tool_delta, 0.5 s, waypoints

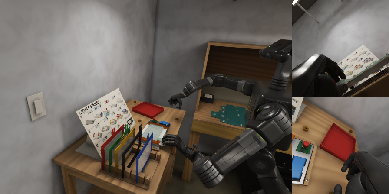R 254 535 1140, -1 100 0, -74 -1 68, 18, tips 17 24 107, 17 70 107, 6 43 74, -10 41 66, -22 39 59. L 155 630 847, -89 27 35, 25 96 -11, 7, tips 15 -36 125, 22 -58 125, 4 -58 125, -12 -53 122, -27 -55 110. Base. Camera 656, 2 37 93, 100 -6 0

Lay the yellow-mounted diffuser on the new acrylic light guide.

R500500500500500500501t500500500i500500500m500500500r500500499l500500500 L500500501500500500515t500508499i499493500m500493500r500488500l500489500 B500500500
